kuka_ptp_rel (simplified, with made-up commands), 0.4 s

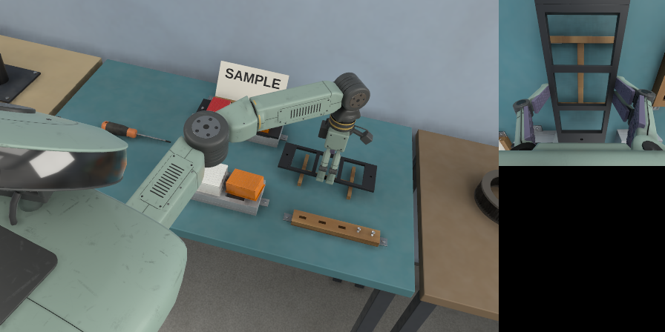R joints -5 103 93 50 78 96 35, 856 -233 49, 0 0 -100, -99 -17 0, 99. Torso joints 609. Base. Camera -64 -344 894, 67 25 -70, 43 -90 10

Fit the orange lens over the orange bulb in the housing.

PTP_REL {A1 -16.30, A2 4.66, A3 -5.41, A4 21.65, A5 -4.57, A6 1.30, A7 -7.11}
GRIP(89.8)
